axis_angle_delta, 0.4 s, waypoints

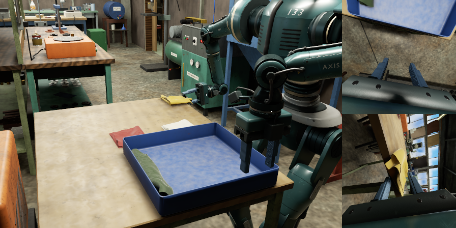R 140 -541 7, 99 -6 -16, 16 -1 99, 46. L 444 313 164, 1 1 -100, -100 8 -1, 57. Base. Camera 891 757 518, -43 -83 -37, -89 45 2

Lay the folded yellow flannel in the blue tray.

right position: 0.0 0.0 0.0; rotation: 0.57 -0.82 0.02 0.5; gripper: 4.3
base: 0.0 0.0 0.0
